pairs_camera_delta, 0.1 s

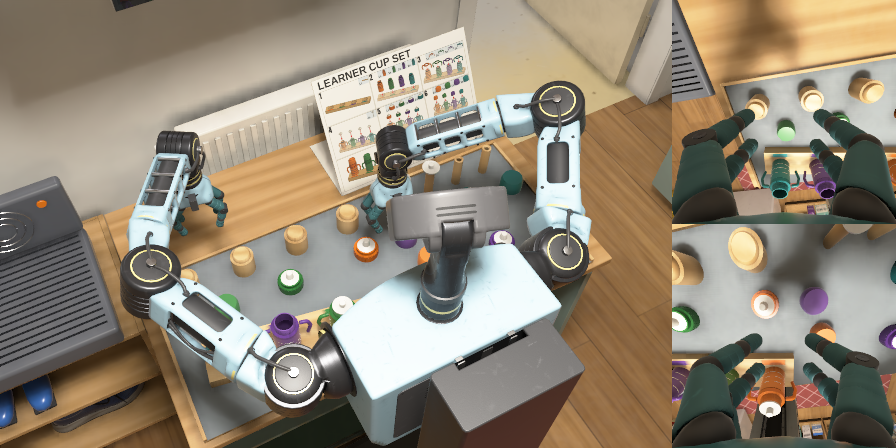R 116 -13 1530, 2 60 80, 96 -24 15, 43, tips 19 -30 131, 19 29 131, -19 30 131, -19 -30 131. L -287 -9 1493, 3 59 81, 96 -24 14, 60, tips 19 38 131, 19 -38 131, -19 -38 131, -19 38 131. Base. Camera 1403, -3 -59 -81

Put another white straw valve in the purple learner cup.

R: position x=+34 y=-45 z=+40 rotation rx=+0.5 ry=+0.2 rz=-0.2 grip=+1 index index_x=+0 index_y=+0 index_z=+0 middle middle_x=+0 middle_y=+1 middle_z=+0 ring ring_x=+0 ring_y=-1 ring_z=+0 | L: position x=+0 y=+0 z=+0 grip=-1 thumb thumb_x=+0 thumb_y=+0 thumb_z=+0 index index_x=+0 index_y=+0 index_z=+0 middle middle_x=+0 middle_y=-1 middle_z=+0 ring ring_x=+0 ring_y=+1 ring_z=+0 | base forward=+0 left=+0 turn_left=+0.0
